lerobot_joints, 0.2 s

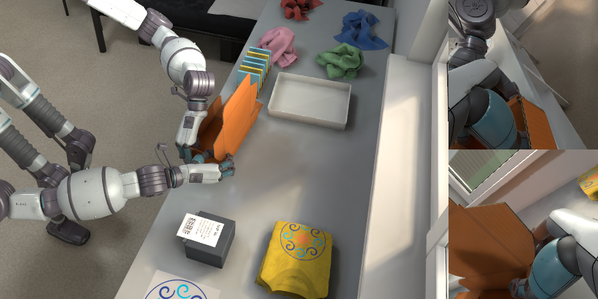R joints 48 31 -35 93 69 -25 44, 780 -33 807, 10 92 -37, 99 -11 -1, 30, tips 24 33 153, 30 83 154, 6 84 154. L joints 65 28 -52 97 67 -66 -48, 680 -20 754, 17 -2 -98, 2 100 -2, 24, tips 20 -31 153, 30 -73 155, 6 -78 153. Torso joints 448. Base. Camera 1067 -850 1830, -21 63 -75, 95 32 0
{"right_j1.pos": 48.2, "right_j2.pos": 31.5, "right_j3.pos": -35.5, "right_j4.pos": 92.7, "right_j5.pos": 69.3, "right_j6.pos": -24.7, "right_j7.pos": 43.6, "right_grip.pos": 25, "right_thumb_x.pos": 24.2, "right_thumb_y.pos": 33.1, "right_thumb_z.pos": 153.1, "right_index_x.pos": 29.9, "right_index_y.pos": 83.4, "right_index_z.pos": 154.3, "right_middle_x.pos": 6.0, "right_middle_y.pos": 83.5, "right_middle_z.pos": 154.3, "left_j1.pos": 64.8, "left_j2.pos": 28.3, "left_j3.pos": -51.8, "left_j4.pos": 96.6, "left_j5.pos": 66.8, "left_j6.pos": -65.9, "left_j7.pos": -48.2, "left_grip.pos": 20, "left_thumb_x.pos": 20.4, "left_thumb_y.pos": -31.3, "left_thumb_z.pos": 152.8, "left_index_x.pos": 29.8, "left_index_y.pos": -73.0, "left_index_z.pos": 154.5, "left_middle_x.pos": 6.4, "left_middle_y.pos": -77.8, "left_middle_z.pos": 152.9, "t1.pos": 447.8, "forward.pos": 0.0, "left.pos": 0.0, "turn_left.pos": 0.0}

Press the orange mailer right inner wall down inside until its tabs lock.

{"right_j1.pos": 48.2, "right_j2.pos": 31.4, "right_j3.pos": -35.6, "right_j4.pos": 92.4, "right_j5.pos": 69.5, "right_j6.pos": -24.5, "right_j7.pos": 43.1, "right_grip.pos": 26, "right_thumb_x.pos": 18.9, "right_thumb_y.pos": 32.1, "right_thumb_z.pos": 153.2, "right_index_x.pos": 29.8, "right_index_y.pos": 83.8, "right_index_z.pos": 154.2, "right_middle_x.pos": 6.0, "right_middle_y.pos": 83.6, "right_middle_z.pos": 154.3, "left_j1.pos": 64.7, "left_j2.pos": 28.3, "left_j3.pos": -51.8, "left_j4.pos": 96.4, "left_j5.pos": 67.0, "left_j6.pos": -65.8, "left_j7.pos": -48.5, "left_grip.pos": 6, "left_thumb_x.pos": 23.2, "left_thumb_y.pos": -51.7, "left_thumb_z.pos": 147.9, "left_index_x.pos": 29.6, "left_index_y.pos": -54.9, "left_index_z.pos": 148.7, "left_middle_x.pos": 6.4, "left_middle_y.pos": -73.5, "left_middle_z.pos": 151.9, "t1.pos": 447.5, "forward.pos": 0.0, "left.pos": 0.0, "turn_left.pos": 0.0}
